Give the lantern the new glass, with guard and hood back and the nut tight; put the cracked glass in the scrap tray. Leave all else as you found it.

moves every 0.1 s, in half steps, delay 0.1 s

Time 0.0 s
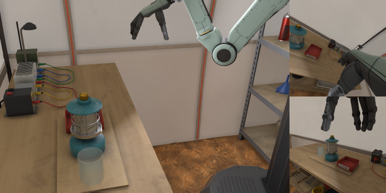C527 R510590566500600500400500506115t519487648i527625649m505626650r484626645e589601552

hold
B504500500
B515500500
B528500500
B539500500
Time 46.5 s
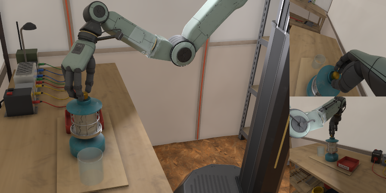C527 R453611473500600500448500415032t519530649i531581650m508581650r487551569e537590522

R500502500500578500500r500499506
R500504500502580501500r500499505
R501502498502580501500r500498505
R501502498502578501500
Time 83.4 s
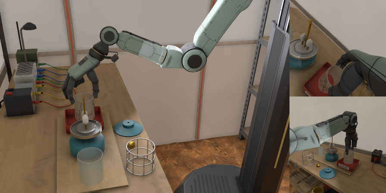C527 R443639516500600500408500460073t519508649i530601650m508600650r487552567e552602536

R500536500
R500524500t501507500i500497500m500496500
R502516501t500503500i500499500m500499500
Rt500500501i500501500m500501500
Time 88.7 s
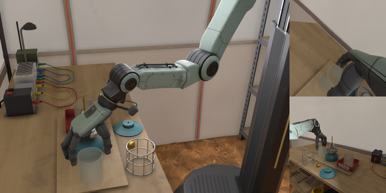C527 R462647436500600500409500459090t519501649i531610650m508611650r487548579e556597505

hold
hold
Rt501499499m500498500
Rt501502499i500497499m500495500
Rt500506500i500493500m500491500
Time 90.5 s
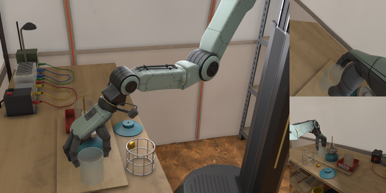C527 R462649436500600500409500459073t519508649i531601650m508601650r487549571e556598505

R500478500
R500454500m500494499r500501497
R500428500
R500406500
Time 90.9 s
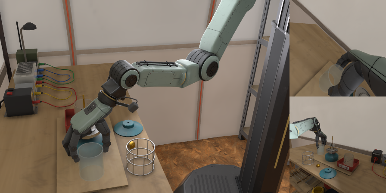C527 R462642436500600500409500459073t519508649i531601650m508601650r487550568e556597505

R500396500
R499394502
R499396502
R499394504
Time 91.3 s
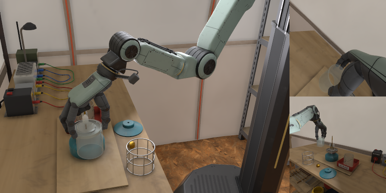C527 R462619436499600500409499459073t519508649i531601650m508600650r487551567e552595502

R497396512
R494398521
R490406539
R483420558
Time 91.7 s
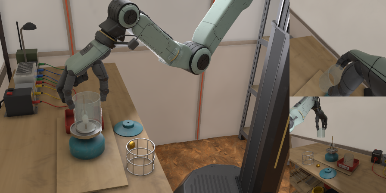C527 R461597440499600500409499459073t519508649i531601650m508600650r487551567e546589499

R480444577
R476468593
R474494599
R476512593
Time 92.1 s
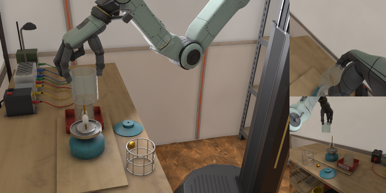C527 R457586458500600500409499459073t519508649i531601650m508600650r487551567e539586504

R481518572
R487514550
R493508525
hold
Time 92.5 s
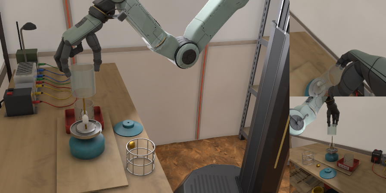C527 R453590472500600500409500459073t519508649i531601650m508600650r487551567e538589513

hold
hold
hold
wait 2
R499518502
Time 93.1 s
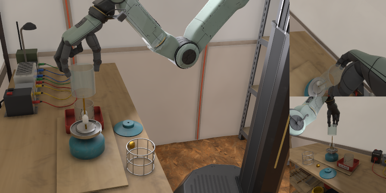C527 R453590472500600500409500459073t519508649i531601650m508600650r487551567e538589513

R498542501
R498558501
R499566502
R502568501
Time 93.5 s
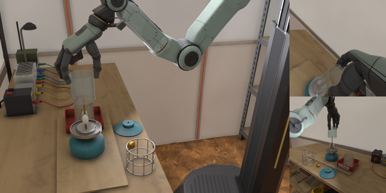C527 R452598473500600500409500459073t519508649i531601650m508600650r487551567e541592515

R502568501
R500566500
R500564500
R500558500
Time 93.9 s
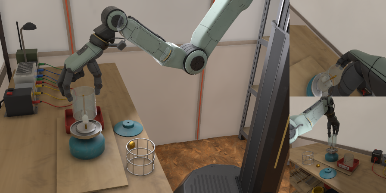C527 R452614473500600500409500459073t519508649i531601650m508600650r487551567e548597518

R502548501
R502532501
R500522500t501509500i499496500m500496499r500501500
R500512500t500503500i500499500m500499500
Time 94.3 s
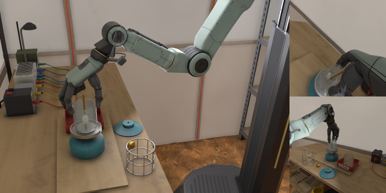C527 R452624473500600500409500459073t519508649i531601650m508600650r487551567e552600519

Rt500499500i500501500m500501500r500499500
Rr500499500
Rt500499500i500501500m500501500
Rt500499500i500501500m500501500
Rt500497500i500503500m500503500
Rt500494500i500507500m500508500r500499503
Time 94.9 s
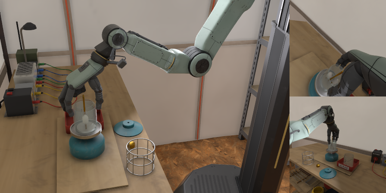C527 R452626473500600500409500459077t519506649i531602650m508602650r487550567e552600519

Ri500507500r500499506
Rt500498500m500505500r500499506
Rr500499507
Rr500499506
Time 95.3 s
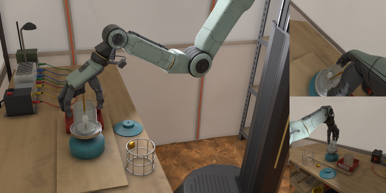C527 R452626473500600500409500459090t519501649i531610650m508610650r487549573e552600519

hold
Rr500500502
Rr500500501
R500496500t500498500i500502500m500502500
R500480500t500495500i500506500m500505500
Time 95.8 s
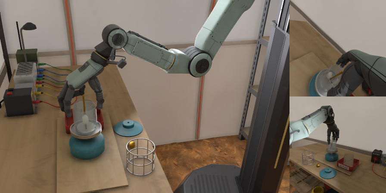C527 R452626473500600500409500459090t519501649i531610650m508611650r487548579e552600519

R500458500t500492500i500509500m500508500
R500432500m500507500
R502416499
R514422495
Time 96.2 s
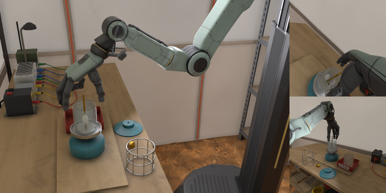C527 R452617473500600500409500459106t519494649i531619650m508618650r487548579e549598518

R528442489
R549472480
R570498471
R583514466
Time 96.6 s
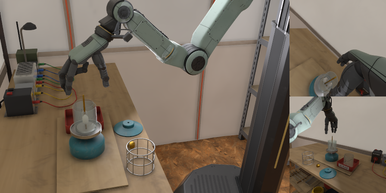C527 R459604470499600500409499459108t519493649i531619650m508620650r487548579e548597515

R588520463
R590526464
R588530463
R583538466
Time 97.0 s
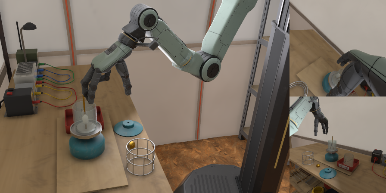C527 R478608462499600500409499459108t519493649i531619650m508620650r487548579e562604515

R578548469
R567564472
R554576477
R537586485
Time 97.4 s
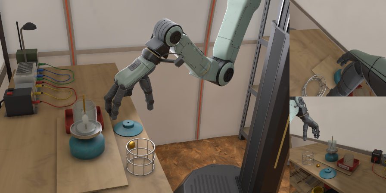C527 R495619455499600500409500459108t519493649i531619650m508620650r487548579e576609518

R523588490
R512572495
R504550499
R499526502
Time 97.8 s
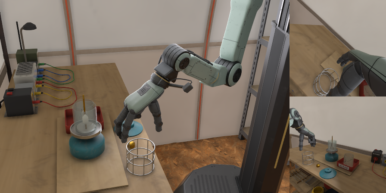C527 R501637452500600500409500459108t519493649i531619650m508620650r487548579e585612524

hold
R500500500
hold
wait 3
R500516500500502500500
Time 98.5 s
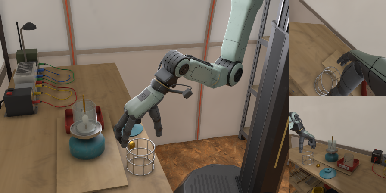C527 R501641452500600500409500459108t519493649i531619650m508620650r487548579e586612525

R500532500
R502538501
R500534500
R500518500
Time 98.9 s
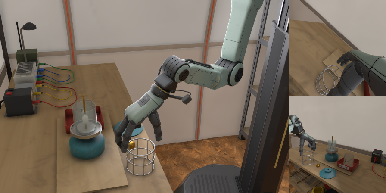C527 R501646452500600500408500460108t519493649i531619650m508620650r487548579e587612526

hold
R500500500
Rt500502500i499499500m500499500
Rt500506500i499495500m500495500
Rt500508500i500492500m500492500
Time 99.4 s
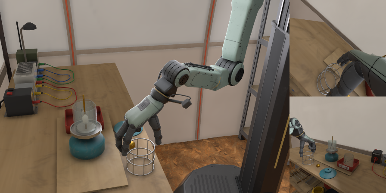C527 R501649452500600500408500460107t519493649i531619650m508620650r487548579e588612527

Rt500505500i500496500m500495500
Rt500505500i500497500m500495500
Rt500502500i500501500m500499500
Rt500506501i500498500m500498500r500500498
Rt500508501i500497500m500497500r500500496
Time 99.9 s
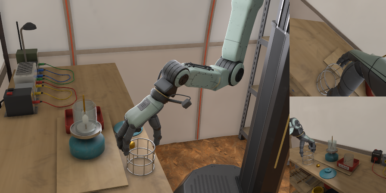C527 R501649452500600500408500460094t519500649i531613650m508613650r487548579e588612527

hold
Ri500496501m500496500r500500496
Rr500500497
Rr500500497
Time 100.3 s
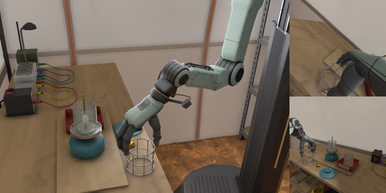C527 R501649452500600500408500460092t519501649i531613650m508613650r487548574e588612527

Rr500501497
R500496500
R500478500r500501497
R500456500
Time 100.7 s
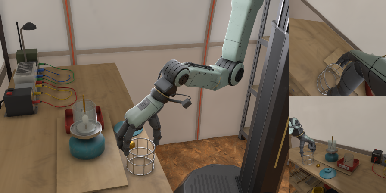C527 R502648452500600500408500460092t519501649i531612650m508612650r487549571e588612527

R500430500
R500408500r500502498
R498400499
R496398501
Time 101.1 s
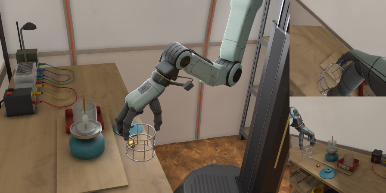C527 R501631452500600500408499460092t519501649i531612651m508612650r487551568e584612523

R491398504
R484398506
R474402512
R465406516
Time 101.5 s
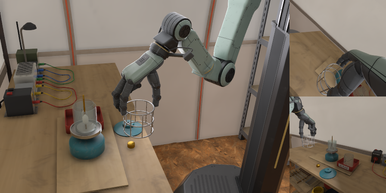C527 R499609453500600499408499460092t519501649i531612651m508612650r487551567e575608515

R451414520
R438424525
R425442532
R416458536
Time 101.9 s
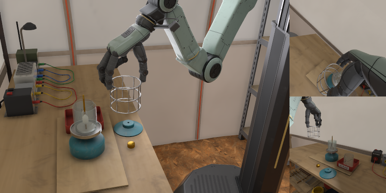C527 R487591458500600500408500460092t519501649i531612651m508612650r487551567e559600508

R411474539
R409486540
R409498538
R412508537
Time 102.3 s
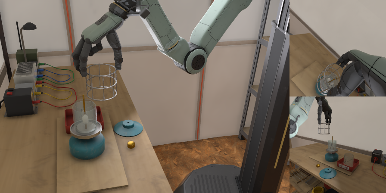C527 R467586467501600500408501460092t519501649i531612651m508612650r487551567e545593509

R430512529
R453510521
R477506509
Rt501507501i499496500
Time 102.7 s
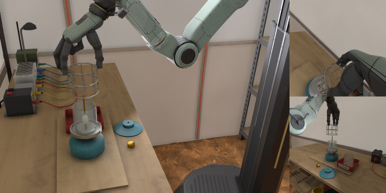C527 R453588473501600500408501460092t519501649i531612651m508612650r487551567e537588513

hold
hold
hold
hold
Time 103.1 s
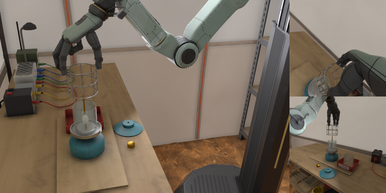C527 R453588473500600500408500460092t520501649i530612650m508612650r487551567e537589513

hold
R500520500
R499542502
R499556502
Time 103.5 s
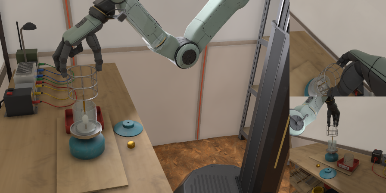C527 R453592473500600500408500460092t520501649i530612650m508612650r487551567e538589514

R500564500
R502568501
R502568501
R500568500
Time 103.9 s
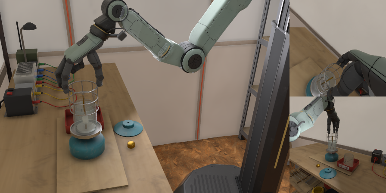C527 R453606473500600500408500460092t520501649i530612650m508612650r487551567e544595516

R500566500
R500558500
R500548500
R502534501
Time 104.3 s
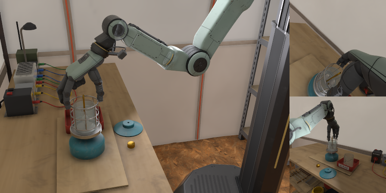C527 R453620473500600500408500460092t520501649i530612650m508612650r487551567e550599518

R502522501t500506500i500497500m500497500
R500512500t500502500i500499500m500499500
Rt500499500i500501500m500501500
hold
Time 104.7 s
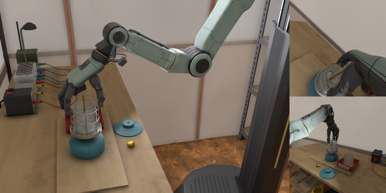C527 R453624473500600500408500460094t519500649i531613650m508613650r487551567e552600519

Rt500499500i500501500m500501500
Ri500501500m500501500
Rt500497500i500503500m500503500
Rt500495500i500505500m500506500r500499503
Rt500495500r500499506
Ri500502500r500499506
Ri500501500r500499507
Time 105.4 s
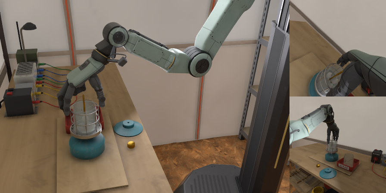C527 R453624473500600500408500460105t519494649i531619650m508619650r487550570e552600519

Rt500499500r500499506
Rr500499505
hold
hold
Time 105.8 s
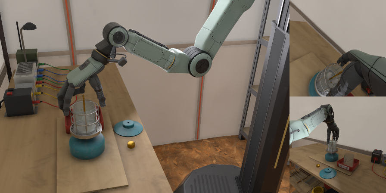C527 R453624473500600500408500460108t519493649i531620650m508619650r487549579e552600519

R500478500
R500450500t500501500i500498500m500498500
R501422502t500505500i500495500m500495500
R505408505t500508500i500492500m500492500
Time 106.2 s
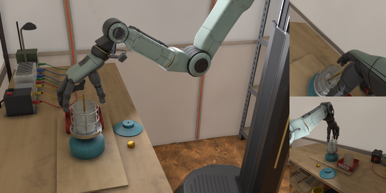C527 R453619473500600500408500460107t519493649i531619650m508619650r487549580e551599518

R514420516t500510500i500490500m500490500
R527446530t500510500i500490500m500490500
R546486547t500510500i500490500m500489500
R559520561t500510500i500490500m500489500
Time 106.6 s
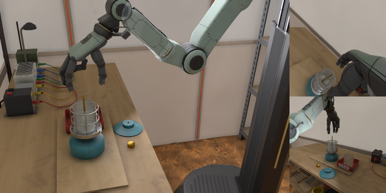C527 R456602477499600500408499460084t519504649i531607650m508607650r487549580e547597518

R565538569t500510500i500495500m500494500
R566548571t500508500i500495500m500495500
R565556569t500502500i500496500m500496500
R561562566t500498500i500499500m500499500
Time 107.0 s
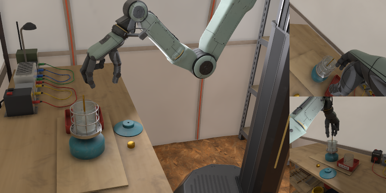C527 R470609491499600500408499460062t519516649i531598650m508597650r487549580e561605527

R557570560t500503500i500498500m500498500r500500499
R550580552t500501500m500499500r500499500
R542590544i500499500
R532596535t500500499i500499500r500500501
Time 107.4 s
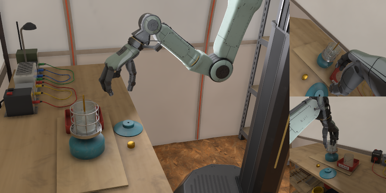C527 R482625504500600500408499460058t520518649i531595650m508594650r487549579e581612535

R523600524t500501500
R515598514
R508582508
R503558503
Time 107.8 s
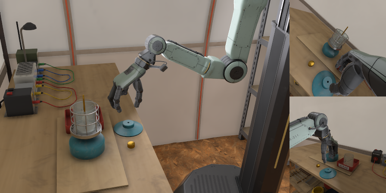C527 R488647510500600500408500460057t520518649i531594650m508594650r487548580e595614538

R500528500
R500508500
hold
hold
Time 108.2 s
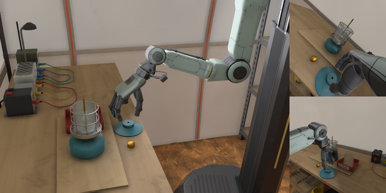C527 R488655511500600500408500460056t520518649i531594650m508594650r487549580e598614538

hold
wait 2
R501516498
R501534498500498500500
R500540500
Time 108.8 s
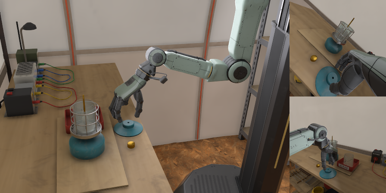C527 R488657510500600500409500460056t520518649i531594650m508594650r487549580e598614538

R498534499
R500520500
hold
R500500500
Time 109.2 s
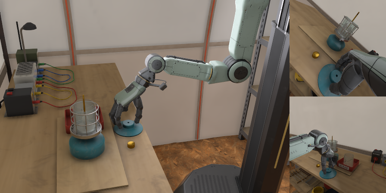C527 R488663510500600500409500459056t520518649i531594650m508594650r487549580e599614538

R500500500t500502500i500498500m500498500
Rt500505500i500495500m500495500
Rt500508500i500492500m500492500
Rt500510500i500490500m500490500
Rt500502500i500489500m500489500
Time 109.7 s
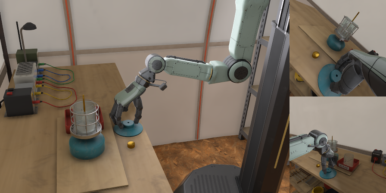C527 R488663510500600500409500459047t520523649i531589650m508589650r487549580e599614538

Rt500502499i500500499m500500499r500500499
Rt501508498i499500499m500500498r500500497
Rt501515497i499499499m500499498r500500496
Rt501512498i499496499m500496499r500500496
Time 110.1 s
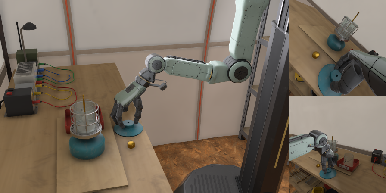C527 R488663511500600500409500459042t520525649i531586650m508586650r487549579e599614538

Rt500512498i500493499m500493499r500500497
Rr500500497
Rm500493498r500500497
Rr500501497
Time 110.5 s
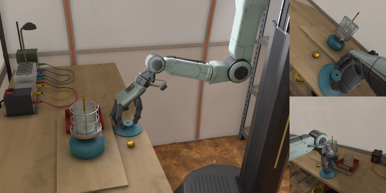C527 R488663510500600500409500459040t520526648i531585650m508586650r487549574e599614538

R500496500i499494499m500494498r500501497
R500478500
R500454500r500501497
R500426500
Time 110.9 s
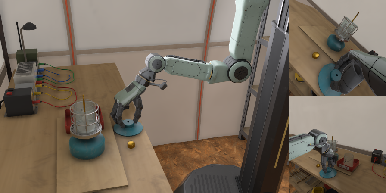C527 R488661510500600500409500459040t520526649i531585650m508585650r487550570e599614538

R500404500
R498396499t501512498r499501499
R497396497
R492394492
